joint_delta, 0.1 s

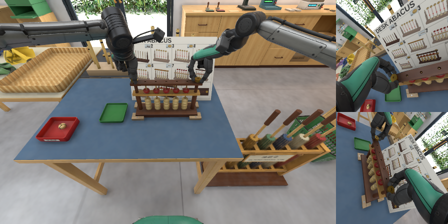R joints 99 45 -82 89 93 -60 -7, 598 -116 189, 0 0 -100, 65 76 0, 17, tips 14 31 124, 24 62 125, 6 65 125, -10 41 57, -22 41 52. L joints 116 38 -103 98 66 -78 81, 598 135 190, 0 1 -100, -95 -31 0, 17, tips 18 -29 124, 24 -62 126, 6 -61 125, -9 -41 57, -21 -40 52. Torso joints 208. Base. Camera 158 0 476, 68 0 -74, 0 -100 0

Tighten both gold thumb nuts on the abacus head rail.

R517510477547407506683485t503515495i498492497m500491497r500500499l500501499 L489540513516511570382485t499480494i498511496m500508496r499500500l500500500 B500500500
